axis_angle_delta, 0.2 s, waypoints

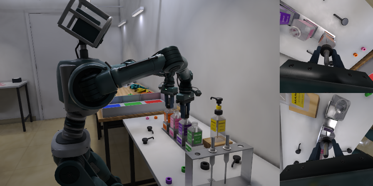R 523 -54 168, 0 0 -100, -85 -53 0, 36. L 523 155 168, 0 0 -100, -32 95 0, 36. Base. Camera 19 -1010 524, 25 94 -21, 96 -27 -4

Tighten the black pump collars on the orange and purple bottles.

right rotation: 0.00 0.00 -1.00 29.6; gripper: 0.0
left position: -0.1 -0.1 -0.1; rotation: 0.02 -0.01 -1.00 29.5; gripper: 2.7
base: 0.0 0.0 0.0
